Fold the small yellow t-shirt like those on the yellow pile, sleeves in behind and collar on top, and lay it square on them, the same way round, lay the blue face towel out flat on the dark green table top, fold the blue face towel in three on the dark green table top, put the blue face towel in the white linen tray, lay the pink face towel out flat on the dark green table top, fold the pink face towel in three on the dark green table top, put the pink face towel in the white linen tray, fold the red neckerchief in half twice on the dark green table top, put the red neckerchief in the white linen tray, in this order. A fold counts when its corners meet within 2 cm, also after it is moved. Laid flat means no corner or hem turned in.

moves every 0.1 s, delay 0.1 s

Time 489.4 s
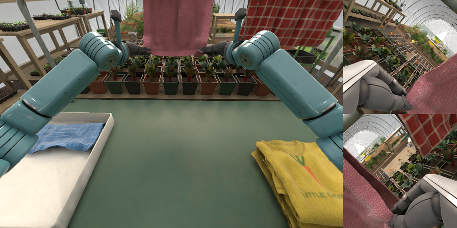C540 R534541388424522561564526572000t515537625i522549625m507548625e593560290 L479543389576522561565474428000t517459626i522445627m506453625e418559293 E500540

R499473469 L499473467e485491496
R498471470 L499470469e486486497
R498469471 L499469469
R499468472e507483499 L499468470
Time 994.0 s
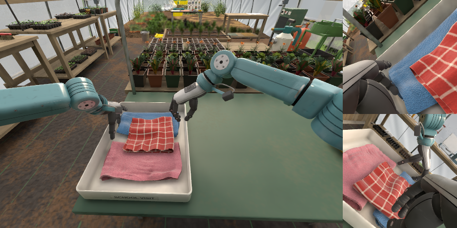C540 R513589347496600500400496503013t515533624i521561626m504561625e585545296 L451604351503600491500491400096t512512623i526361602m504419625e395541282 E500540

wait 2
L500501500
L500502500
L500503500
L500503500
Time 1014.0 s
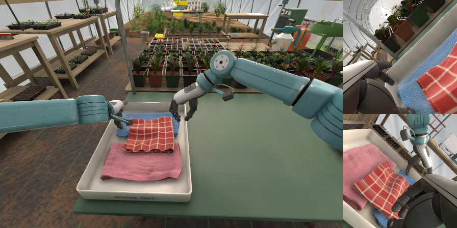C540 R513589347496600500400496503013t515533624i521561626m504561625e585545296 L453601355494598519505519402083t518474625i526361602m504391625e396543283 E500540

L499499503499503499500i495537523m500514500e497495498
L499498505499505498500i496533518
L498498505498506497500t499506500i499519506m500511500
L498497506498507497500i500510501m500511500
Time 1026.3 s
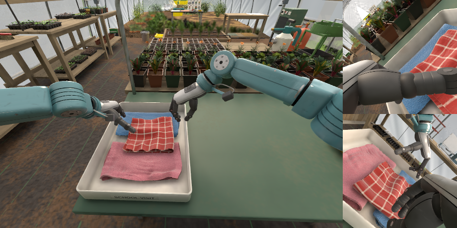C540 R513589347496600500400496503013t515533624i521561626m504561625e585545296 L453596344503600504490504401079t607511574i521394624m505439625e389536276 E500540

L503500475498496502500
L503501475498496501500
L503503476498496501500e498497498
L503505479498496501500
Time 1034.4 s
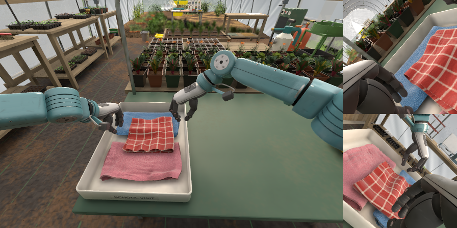C540 R513589347496600500400496503013t515533624i521561626m504561625e585545296 L453598344502599510477510403018t515470624i521437625m504437625e387537274 E500540

L500507498510496498500
L500506498510496497500
L500507498511497497500
L499508498511497498500
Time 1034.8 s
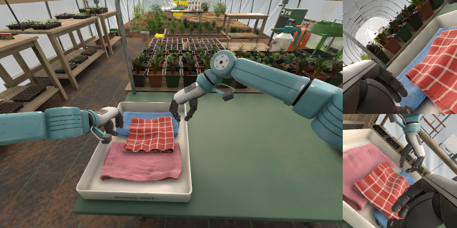C540 R513589347496600500400496503013t515533624i521561626m504561625e585545295 L453600344505597525483525405018t515470624i521437625m504436625e385543271 E500540

L500509498510498499500
L500509499509499499500
L500507500507499499500
L500505500505499499500
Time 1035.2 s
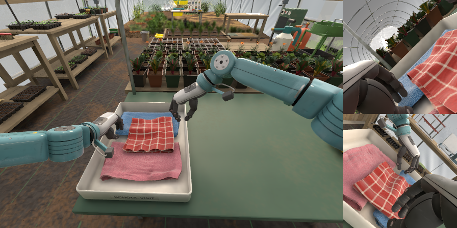C540 R513589347496600500400496503013t515533624i521561626m504561625e585545296 L453604344506592539486539409018t515470624i521437625m504436625e384549269 E500540

L500503500503500499500
hold
hold
hold
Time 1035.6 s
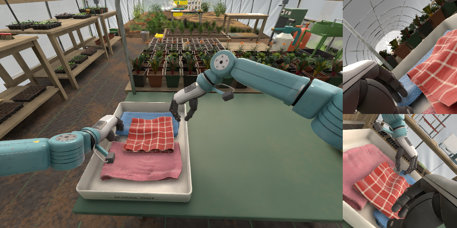C540 R513589347496600500400496503013t515533624i521561626m504561625e585545296 L453605344507590544487544411018t515470624i521437625m504436625e383552269 E500540

L500500501
L500500502
L500500504501500500500
L500499505
L500499505e503496504
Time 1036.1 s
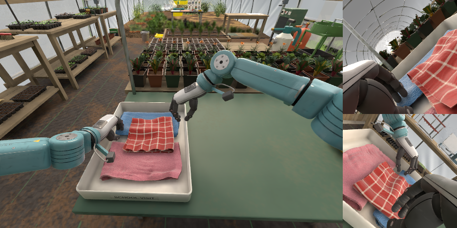C540 R513589347496600500400496503013t515533624i521561626m504561625e585545296 L453605345507590544487544411018t515470624i521437625m504436625e384552269 E500540

L500498505499500501500
L500498505
L500498505498501500500
L500497505497501500500
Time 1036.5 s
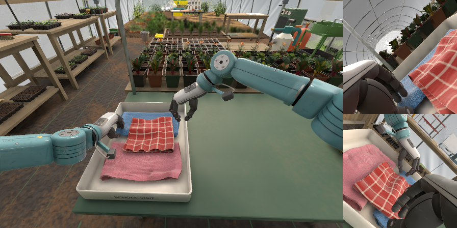C540 R513589347496600500400496503013t515533624i521561626m504561625e585545296 L453604347506590543487544411018t515470624i521437625m504436625e385550270 E500540

L500497505497501501500
L500498505496501501500
L500498505496501501500
L500499504496501500500
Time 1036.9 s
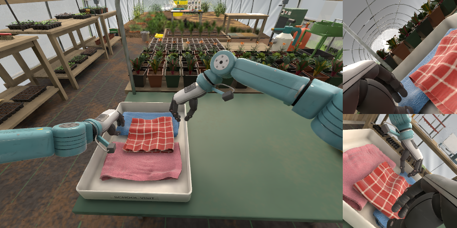C540 R513589347496600500400496503013t515533624i521561626m504561625e585545296 L453603349506592539485539409018t515470624i521437625m504436625e385548272 E500540

L500499503
L500499501499501500500
hold
hold
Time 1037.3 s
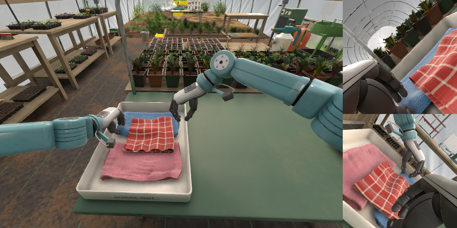C540 R513589347496600500400496503013t515533624i521561626m504561625e585545296 L453603350506593535484536408018t515470624i521437625m504436625e386547272 E500540

hold
Li500491500m500490500
Li499484502m500488501
Li499483502m500485503
Li500483501m500484503
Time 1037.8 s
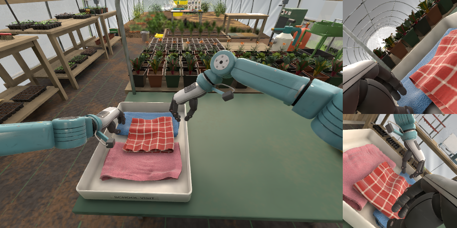C540 R513589347496600500400496503013t515533624i521561626m504561625e585545296 L453603350506593535484536408026t515470624i521429626m504429626e386547272 E500540

Li500485500m500485501
Li500488499m500487499
Li500491499m500488498
Li500493499m500488498
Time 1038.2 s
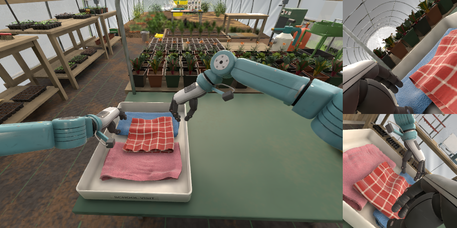C540 R513589347496600500400496503013t515533624i521561626m504561625e585545296 L453603350506593535484536408045t515470624i520409627m504411628e386547272 E500540

Lm500491498
Li500496500
Li501496499
Li501496499m500499500
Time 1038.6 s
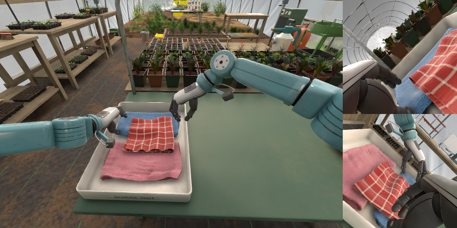C540 R513589347496600500400496503013t515533624i521561626m504561625e585545296 L453603350506593535484536408056t515470624i521400626m504398626e386547272 E500540

hold
L500499499500499500500i500499500
L500497498500498500500
L499496495500497500500
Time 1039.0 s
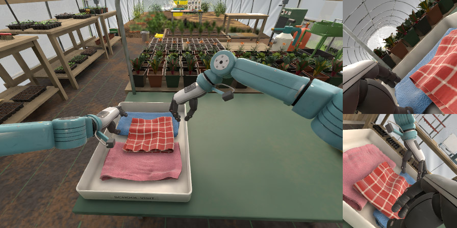C540 R513589347496600500400496503013t515533624i521561626m504561625e585545296 L453603350506593535485536408058t515470624i521397625m504398626e386547272 E500540

L498497493500497501500
L498499492501497500500
L498501492501497500500
L498502492500497500500
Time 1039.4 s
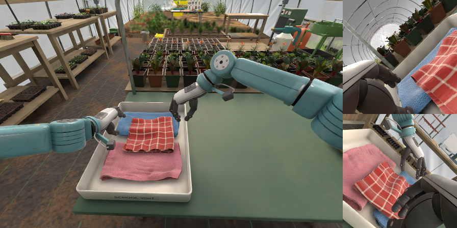C540 R513589347496600500400496503013t515533624i521561626m504561625e585545296 L452602347504593536489537408057t515470624i521398625m504398626e385547272 E500540

L498502493501497500500
L498504494
L499507496500498500500
L499508498
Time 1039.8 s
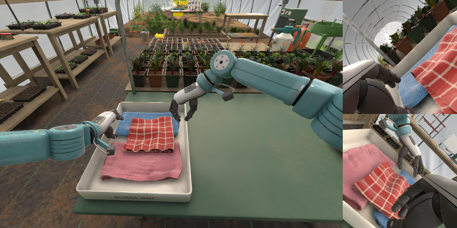C540 R513589347496600500400496503013t515533624i521561626m504561625e585545296 L451603344503593537492538408057t515470624i521398625m504398626e384548270 E500540

L500507499500499500500
L500506500
L500504500500499500500
L500502500
